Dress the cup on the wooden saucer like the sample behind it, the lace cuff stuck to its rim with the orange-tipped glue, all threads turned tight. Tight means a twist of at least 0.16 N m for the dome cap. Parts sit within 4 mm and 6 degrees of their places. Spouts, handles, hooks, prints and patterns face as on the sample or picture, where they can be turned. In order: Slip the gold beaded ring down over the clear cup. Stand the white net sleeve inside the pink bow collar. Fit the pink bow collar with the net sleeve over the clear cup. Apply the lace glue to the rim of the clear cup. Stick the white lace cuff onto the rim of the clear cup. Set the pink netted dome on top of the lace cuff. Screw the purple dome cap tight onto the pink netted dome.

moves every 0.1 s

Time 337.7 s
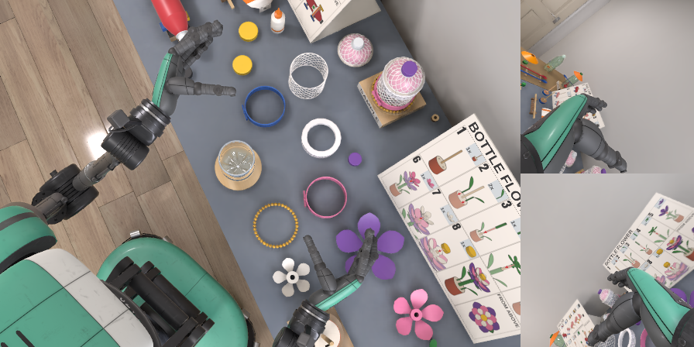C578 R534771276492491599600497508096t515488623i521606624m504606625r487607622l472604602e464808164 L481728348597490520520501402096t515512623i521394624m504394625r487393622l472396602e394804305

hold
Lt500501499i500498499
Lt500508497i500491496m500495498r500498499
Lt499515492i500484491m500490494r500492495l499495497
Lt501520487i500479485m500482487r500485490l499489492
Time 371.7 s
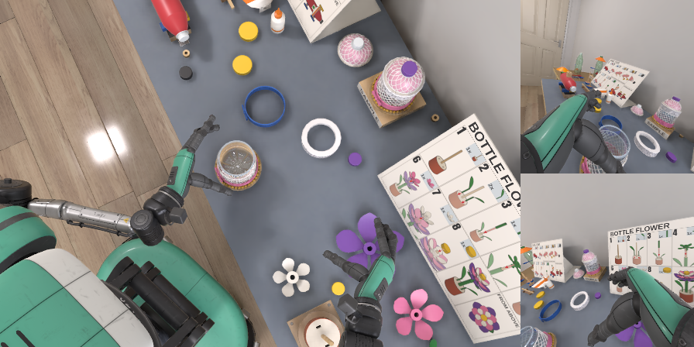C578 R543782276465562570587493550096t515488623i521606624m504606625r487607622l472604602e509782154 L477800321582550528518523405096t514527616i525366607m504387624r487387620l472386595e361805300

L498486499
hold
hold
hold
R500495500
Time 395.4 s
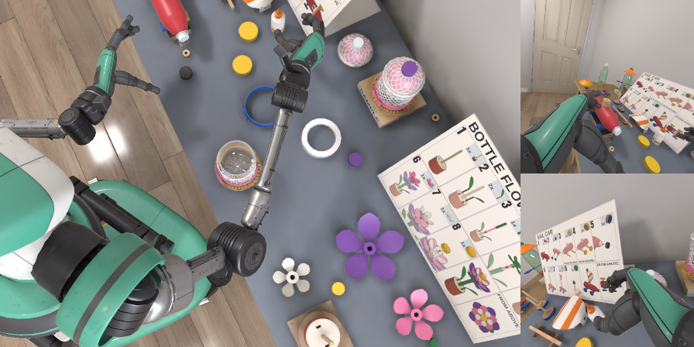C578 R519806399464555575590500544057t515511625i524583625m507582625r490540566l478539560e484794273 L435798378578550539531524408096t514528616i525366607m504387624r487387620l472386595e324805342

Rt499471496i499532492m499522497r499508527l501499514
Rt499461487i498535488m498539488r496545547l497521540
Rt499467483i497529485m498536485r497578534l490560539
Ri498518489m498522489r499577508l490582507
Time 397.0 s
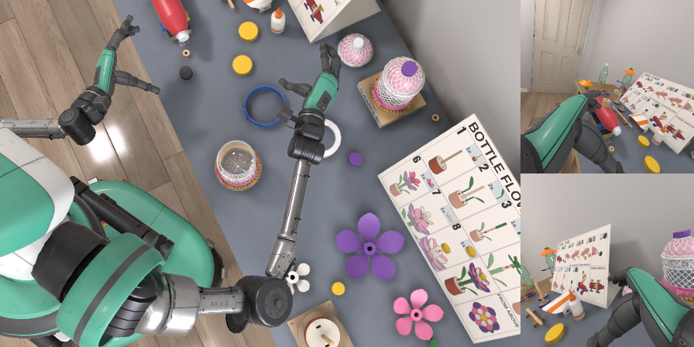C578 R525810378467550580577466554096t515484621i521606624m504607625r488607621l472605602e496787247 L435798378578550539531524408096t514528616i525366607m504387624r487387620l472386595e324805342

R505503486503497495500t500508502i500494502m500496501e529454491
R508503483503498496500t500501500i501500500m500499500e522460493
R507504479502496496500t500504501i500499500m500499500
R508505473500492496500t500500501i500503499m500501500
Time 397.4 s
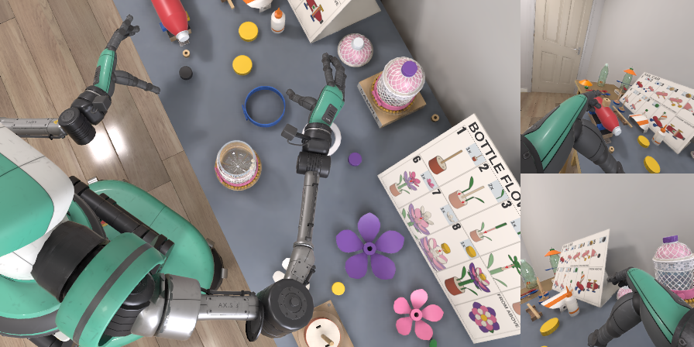C578 R528811370467550580572459555096t515488622i521602626m504605625r488607621l471605602e505771244 L435798378578550539531524408096t514528616i525366607m504387624r487387620l472386595e324805342

R511505467496489498500m500501500
R512506465491487502500
R512506466488486504500
R514506466487486505500
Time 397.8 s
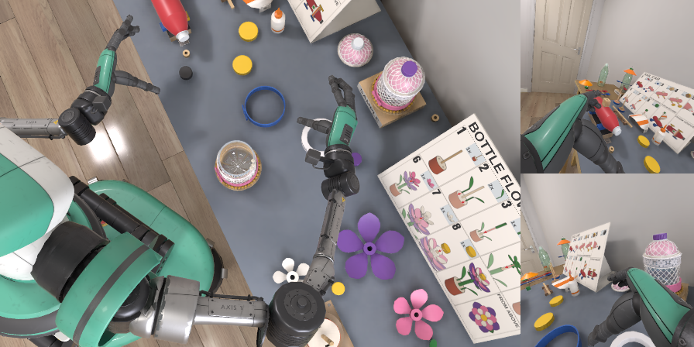C578 R533813355452557567562468571096t515488623i521605624m504606625r488607621l472605602e510756241 L435798378578550539531524408096t514528616i525366607m504387624r487387620l472386595e324805342

R514506466486487505500
R513507467486487505500
R512506471488488504500
R509504477490490503500
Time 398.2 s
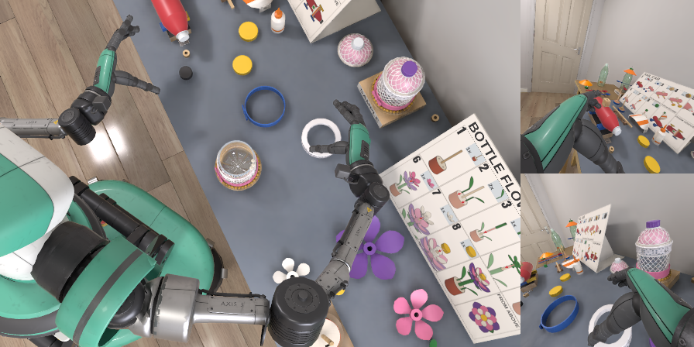C578 R537816341438563547551486585096t515488623i521605624m504606625r488607621l471605602e511748243 L435798378578550539531524408096t514528616i525366607m504387624r487387620l472386595e324805342

R506502485493494502500
R502501493
R501500499499499500500
R500500500
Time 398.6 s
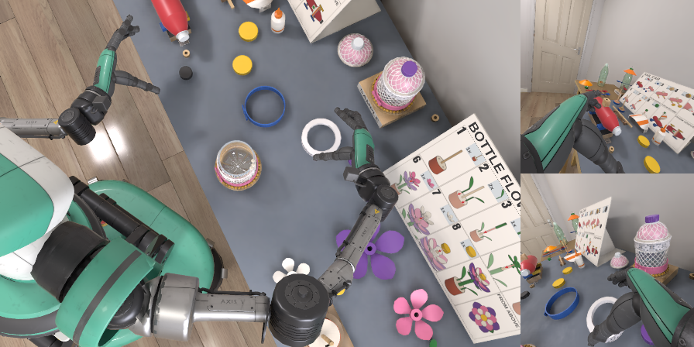C578 R538817338436564542547490588096t515488623i521605624m504606625r488607621l471605602e512747244 L435798378578550539531524408096t514528616i525366607m504387624r487387620l472386595e324805342

hold
R498502501
R496506503
R493512505
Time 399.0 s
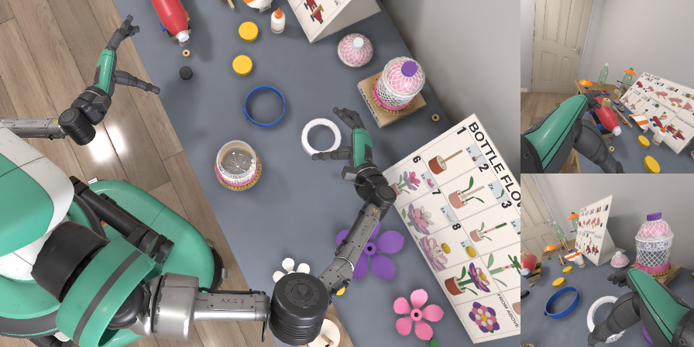C578 R537819339436564542547490588096t515488623i521605624m504606625r488607621l471605602e511748245 L435798378578550539531524408096t514528616i525366607m504387624r487387620l472386595e324805342

R492518505
R493520505501500500500
R497520503
R498517501
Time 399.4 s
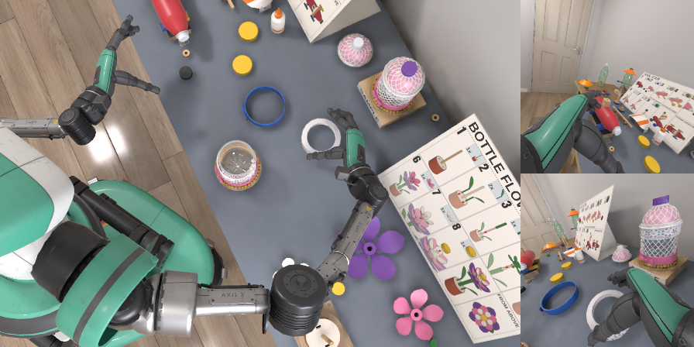C578 R535827341436564542547490588096t515488623i521605624m504606625r488607621l471605602e511752248 L435798378578550539531524408096t514528616i525366607m504387624r487387620l472386595e324805342

R499512500
R499507500
R500502500
hold
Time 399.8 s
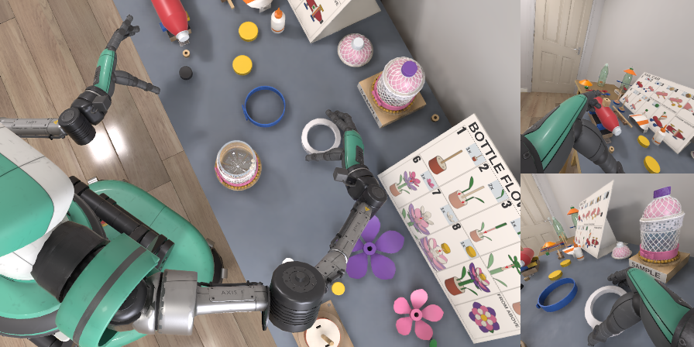C578 R535829341436564542547490588096t515488623i521605624m504606625r488607621l471605602e511755250 L435798378578550539531524408096t514528616i525366607m504387624r487387620l472386595e324805342

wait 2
Rt500502501i500498501m500498500r500496501l500499501
Rt500507501i500492501m500492500r500491501l501495503
Rt500509501i500491501m500494500r500493500l501494503
Rt500507502i500498501m500498500r500495500l500494503
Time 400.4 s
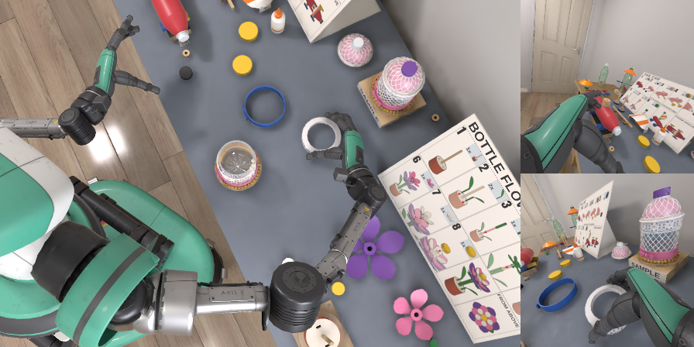C578 R535829341436564542547490588092t515492623i521597626m504601625r488599622l472600604e511755249 L435798378578550539531524408096t514528616i525366607m504387624r487387620l472386595e324805342

Rt500509503i500499501m500498500
Rt500510503i500497501m500495501
Rt499509502r500498500
Rt498507501m500494500
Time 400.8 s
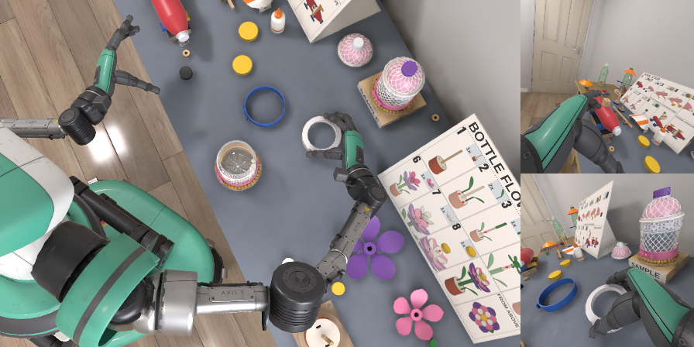C578 R535829341436564542547490588087t516497626i521595627m504603625r488599622l472597606e511755249 L435798378578550539531524408096t514528616i525366607m504387624r487387620l472386595e324805342

R500499500m501494500r500497500
R500495500
R500488500m501494501r500496501
R498476499500499500500i500499500
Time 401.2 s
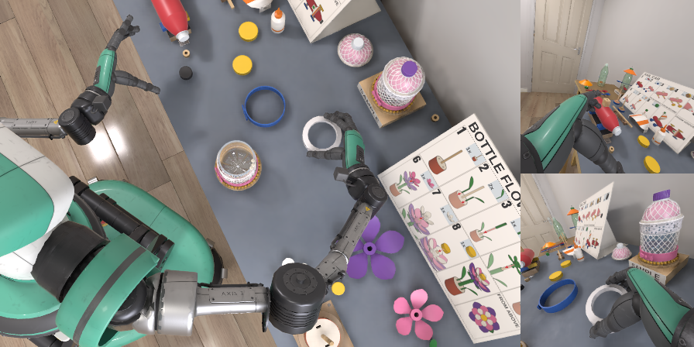C578 R535827341436564542547490588086t515497625i521595627m504602625r488598621l472597606e511753248 L435798378578550539531524408096t514528616i525366607m504387624r487387620l472386595e324805342

R496465498500498500500
R490457496500497500500r500497500
R482454494500496500500r500498500
R472459490499496500500
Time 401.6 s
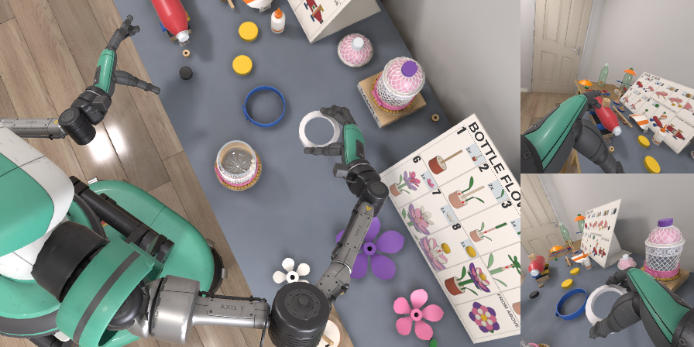C578 R531811339434564540544489589086t515496625i521594627m504601626r488598622l472597606e511744239 L435798378578550539531523408096t514528616i525366607m504387624r487387620l472386595e324805342

R465465488499496500500r500497500
R458474486500496500500e490499462
R454481484500496500500e488505462
R451488482500496501500r500496501
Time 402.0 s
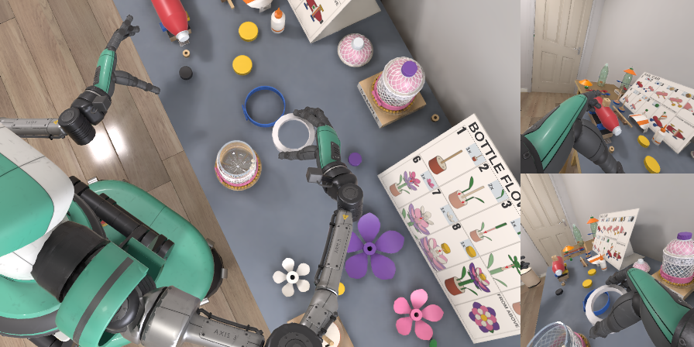C578 R514800334433565536540490591086t515496625i521594627m504601626r488598621l472597606e507742223 L435798378578550539531523408096t514528616i525366607m504387624r487387620l472386595e324805342

R450490483500496501500
R451493483500495500500
R453494484500495500500r500497500
R461499487500496501500r500498500
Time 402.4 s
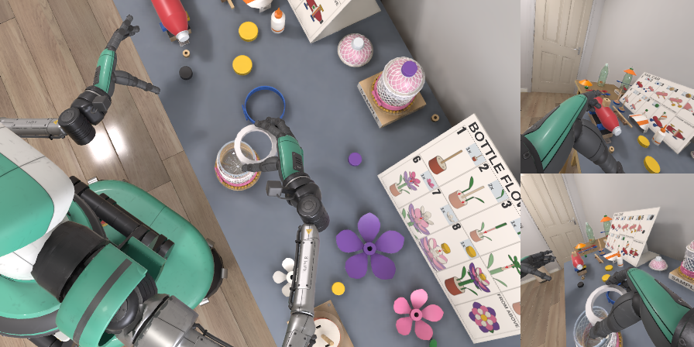C578 R493797327431565532534490593086t515496625i521594627m504601626r488598622l472597606e501745211 L435798378578550539531524408096t514528616i525366607m504387624r487387620l472386595e324805342

R472504490500497501500
R484508494r500497501
R492508497
R497506499
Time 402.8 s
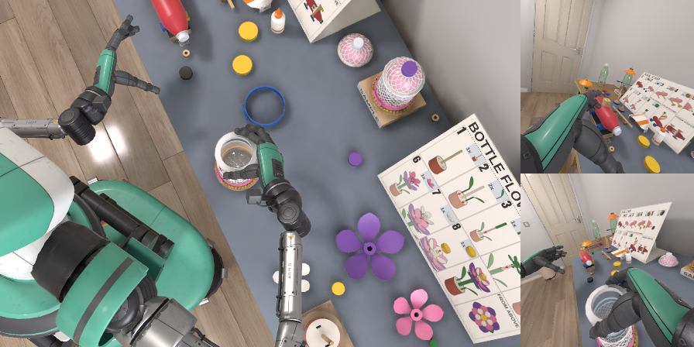C578 R485799324430564531532490594086t515496625i521594627m504601626r488598622l472597606e499745209 L435798378578550539531524408096t514528616i525366607m504387624r487387620l472386595e324805342

Rr500498500
hold
hold
R501501499501499502500t499506501
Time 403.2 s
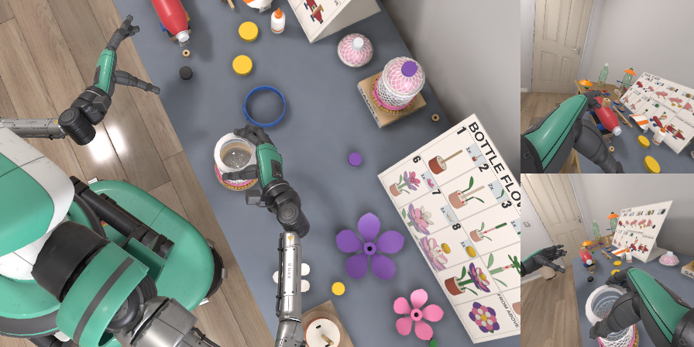C578 R484800324430564531532490594086t515496625i521594627m504601626r488598622l472597606e499745209 L435798378578550539531524408096t514528616i525366607m504387624r487387620l472386595e324805342

R503502498502500503500
R503504497503500504500r500497500
R502505497
R500505499
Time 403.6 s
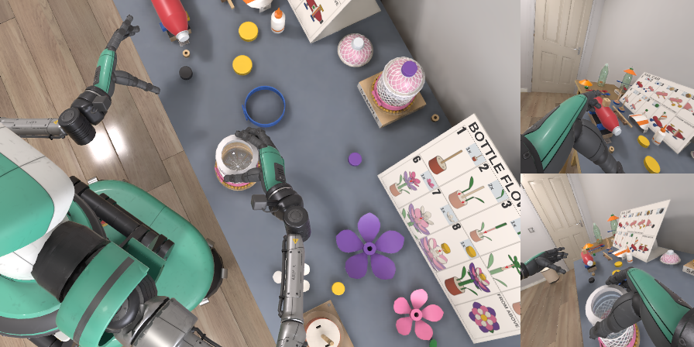C578 R485801323427560532532488594086t515496625i521594627m504601626r488598622l472597606e499745209 L435798378578550539531524408096t514528616i525366607m504387624r487387620l472386595e324805342

R498505500499500498500t499507501r500497501
R497505501498500496500
R498504501498500495500m500495500
R498505501499500496500r500498500l501499500
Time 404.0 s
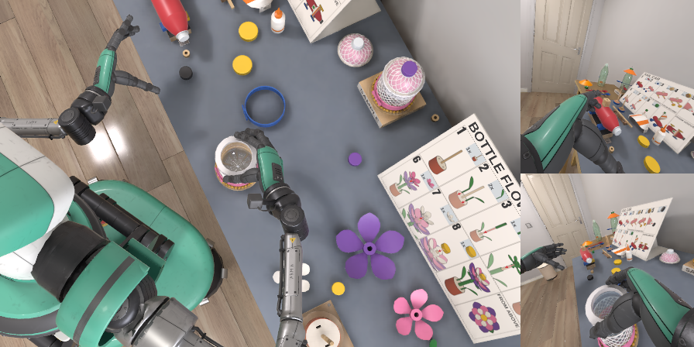C578 R485804324429564531531489594086t515496625i521594627m504601626r488598622l472597606e500745210 L435798378578550539531524408096t514528616i525366607m504387624r487387620l472386595e324805342

R499506500499500497500
R500507500
R500507500r500497500
R500507500m501494500
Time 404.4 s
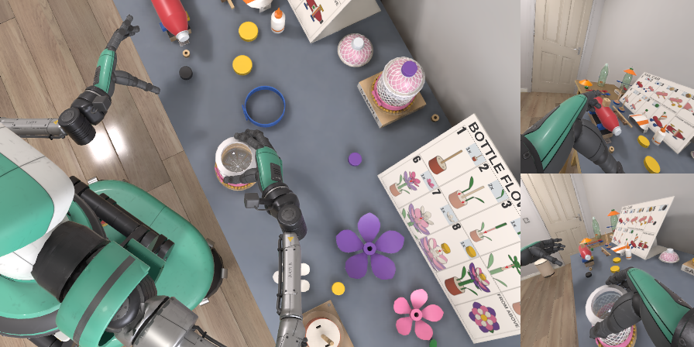C578 R484807324431566530531489595086t515496625i521594627m504601625r488598622l473596606e500745211 L435798378578550539531524408096t514528616i525366607m504387624r487387620l472386595e324805342

R500505500
Rr500497501
Rt499508501i500499500
hold
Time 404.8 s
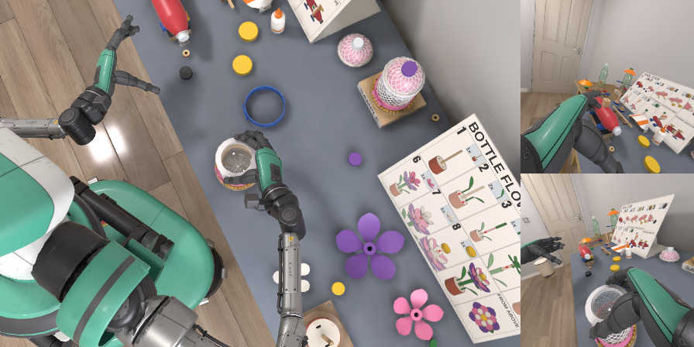C578 R484808324431566530531489595086t515496625i521594627m504600625r487597622l473596606e501745212 L435798378578550539531524408096t514528616i525366607m504387624r487387620l472386595e324805342

Rr500498500l500500501
Rt500506501m500496501l500499501
Rt500502500m500499500r500499500l500499500
Rt500499500i500501500m500501500r500501500l500500499
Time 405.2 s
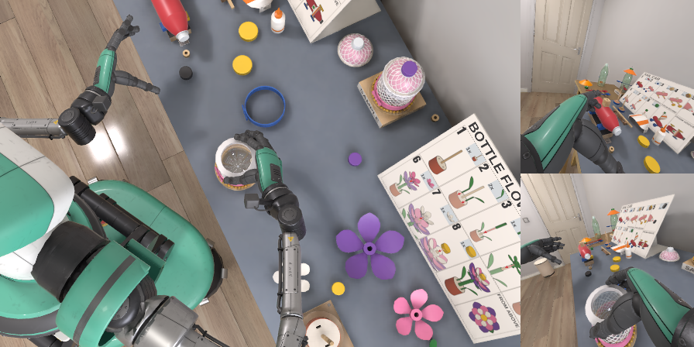C578 R484808324431566530531489594086t515496625i521594627m504601626r487598622l473595607e501745212 L435798378578550539531524408096t514528616i525366607m504387624r487387620l472386595e324805342

Rt500499500i500502500m500501500l500502499
Rt500498500i500503500m500502500r500502500l500505498
Rt500498500i500503500m500502500r500503500l500506497
Rm500502500
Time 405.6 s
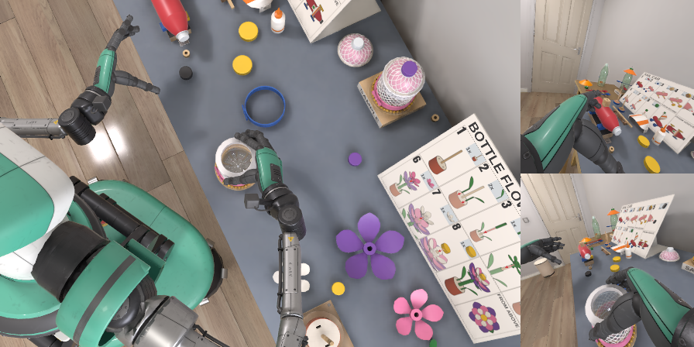C578 R485808324431566530531489594093t515493625i521598627m504603625r487601622l474597606e501745212 L435798378578550539531524408096t514528616i525366607m504387624r487387620l472386595e324805342

Rm500501500
Rt500499500i500502500r500502500l499503499
hold
Rt500499500i500503499r500502500l499504498
Rt500499500i500504499l499505497
